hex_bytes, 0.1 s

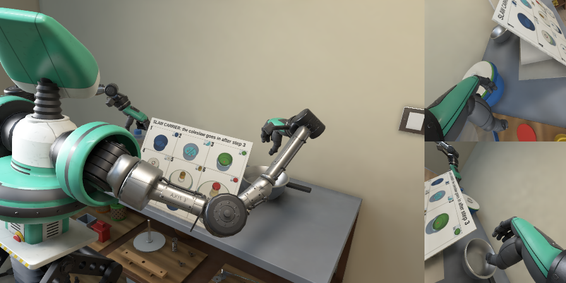R 199 369 975, -12 90 43, -27 -44 86, 39, tips 15 20 125, 21 74 125, 4 74 125, -13 75 121, -27 77 109. L -287 475 1278, -1 100 1, -100 -1 -2, 73, tips 15 -3 124, 23 -90 126, 6 -90 125, -10 -40 65, -22 -39 59. Base. Camera 617, 2 35 94, 100 -5 0

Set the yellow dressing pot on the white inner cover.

80080080080080080096D8008008008008008008008008008008008008008008008A98E385D8038169293D8800800800800800800800800800800800800800800800800800800
